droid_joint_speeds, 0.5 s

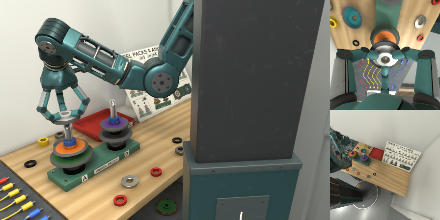R joints -97 23 100 -40 -106 -123, 100 428 202, 0 0 -100, -92 -38 0, 34, tips 0 -25 136, 23 13 136, -22 12 136. Torso joints 837. Base. Camera -628 197 541, 91 -6 -41, -7 -100 -1

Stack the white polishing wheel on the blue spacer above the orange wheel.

[0.00, -0.03, -0.06, 0.02, 0.07, 0.06, 0.87, 0.000, 0.000, 0.000, 0.000, 0.000, 0.000, 0.000, 0.000, 0.000, 0.000, 0.000, 0.000, 0.000]
